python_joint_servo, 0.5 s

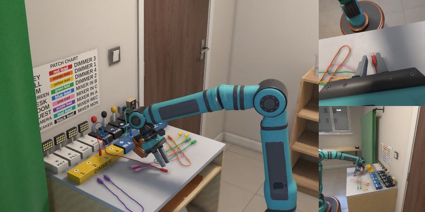R joints -39 6 107 7 101 11, 444 341 47, -51 -26 -82, -46 89 0, 26. Camera -710 1126 949, 76 -50 -41, -54 -84 2
arm.servo_j([-0.679, 0.111, 1.860, 0.115, 1.762, 0.188])
arm.gripper.move(0.026)

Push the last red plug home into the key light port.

arm.servo_j([-0.679, 0.132, 1.862, 0.114, 1.744, 0.185])
